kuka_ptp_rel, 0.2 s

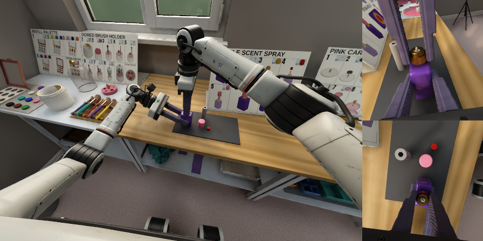R joints 86 -5 -68 53 -107 105 150, 539 32 96, 0 0 -100, -100 9 0, 25. L joints 44 16 -22 64 -88 90 -76, 539 32 36, -10 -90 -42, -99 11 0, 34. Torso joints 215. Base. Camera 149 10 444, 68 8 -73, 12 -99 0

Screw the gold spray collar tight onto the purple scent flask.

R: PTP_REL {A1 -0.20, A2 0.01, A3 0.56, A4 0.01, A5 -0.46, A6 0.35, A7 10.91}
R: GRIP(40.0)
L: GRIP(23.8)
